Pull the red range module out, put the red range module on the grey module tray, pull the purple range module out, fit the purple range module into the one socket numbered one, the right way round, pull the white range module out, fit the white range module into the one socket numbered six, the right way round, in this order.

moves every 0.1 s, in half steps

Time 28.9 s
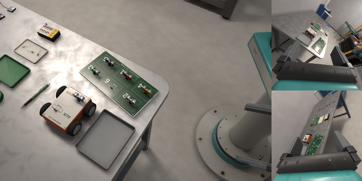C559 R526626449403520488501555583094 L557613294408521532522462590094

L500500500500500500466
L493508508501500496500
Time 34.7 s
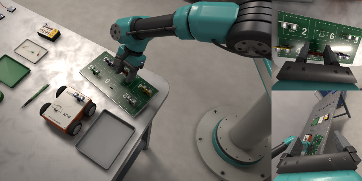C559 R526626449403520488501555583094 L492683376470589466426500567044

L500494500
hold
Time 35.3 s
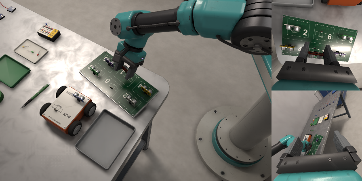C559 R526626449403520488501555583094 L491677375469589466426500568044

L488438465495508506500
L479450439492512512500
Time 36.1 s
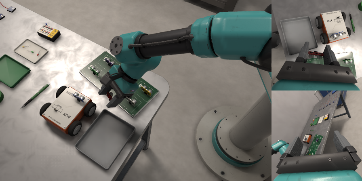C559 R526626449403520488501555583094 L478668339439570465447497585044

L466506406486520519500
L469514411487520518500
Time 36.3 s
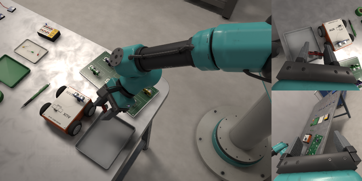C559 R526626449403520488501555583094 L474669329431564466454498589044

L472522420488518519500
L478540438490514515500
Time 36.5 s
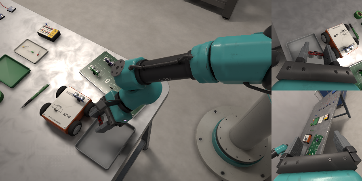C559 R526626449403520488501555583094 L471672321425558469460499592044

L483552456494510510500
L490560475
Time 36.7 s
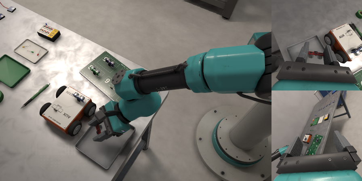C559 R526626449403520488501555583094 L470678316422555470463499593044

L495558488497502503500
L498550499
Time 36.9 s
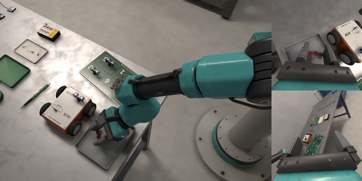C559 R526626449403520488501555583094 L469684316422555470464500593044

L500538500
L500520500
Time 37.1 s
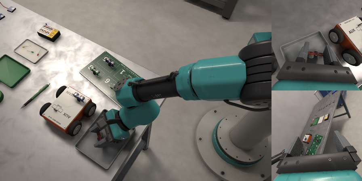C559 R526626449403520488501555583094 L469688316422554470464500593044

L500508500
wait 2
L500502500
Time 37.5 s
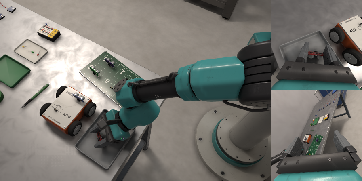C559 R526626449403520488501555583094 L469688316422554470464500593044

L500506500
L500508500
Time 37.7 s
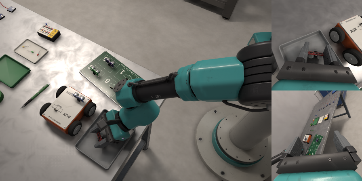C559 R526626449403520488501555583094 L469689316422555470464500593044

L500508500
L500506500
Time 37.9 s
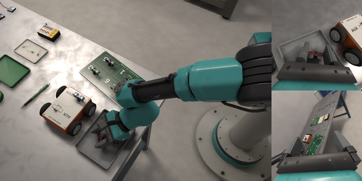C559 R526626449403520488501555583094 L469690316422555470464500593044

L500506500
hold
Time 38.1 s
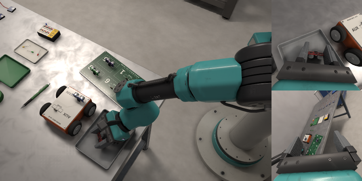C559 R526626449403520488501555583094 L469690316422555470464500593044

L500500500
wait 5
L500500500500500500516
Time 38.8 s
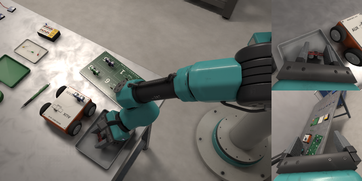C559 R526626449403520488501555583094 L470690316422555470464500593044

hold
hold
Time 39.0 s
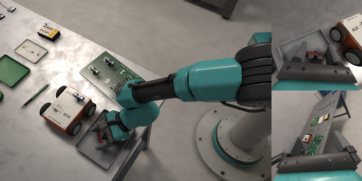C559 R526626449403520488501555583094 L470690316422555470464500593060

hold
hold
hold
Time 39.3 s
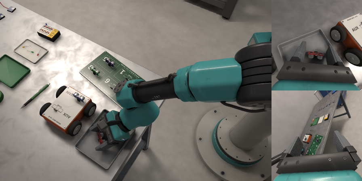C559 R526626449403520488501555583094 L470690316422555470464500593060

L500482500
L500460500
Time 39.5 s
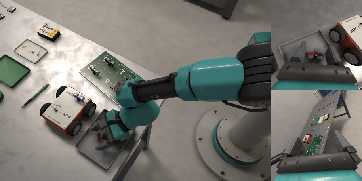C559 R526626449403520488501555583094 L469687316422554470464500593060

L500438503500502503500
L499428510502504504500
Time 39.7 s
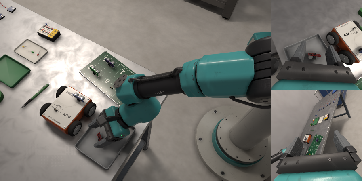C559 R526626449403520488501555583094 L470680316421553471465499594060

L499424528502512504500
L502430547500518503500
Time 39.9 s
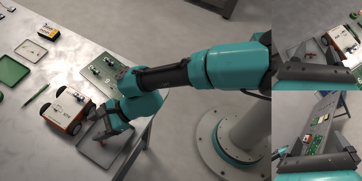C559 R526626449403520488501555583094 L469672320419552475470499595060

L503448564502526501500
L502466579501532498500
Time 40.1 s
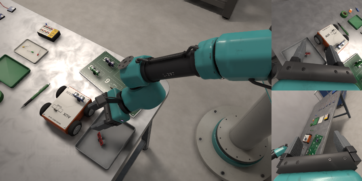C559 R526626449403520488501555583094 L470667328416552484480498598060

L504484586500534494500
L504492589500534494500
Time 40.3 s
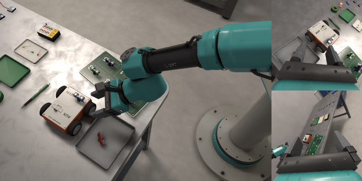C559 R526626449403520488501555583094 L470665338416554495493499600060

L503496588500534494500
L504496589500536494500
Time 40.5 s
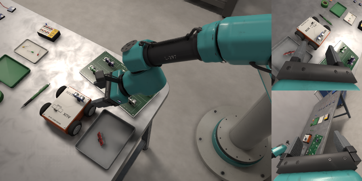C559 R526626449403520488501555583094 L471665348417556506506499600060

L504496589500536497500
L506494590500534497500
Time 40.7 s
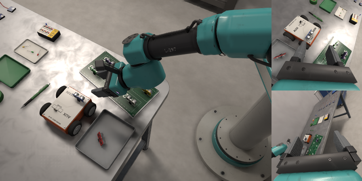C559 R526626449403520488501555583094 L471664358420557517520499598060

L507496592500536497500
L504496589498536499500
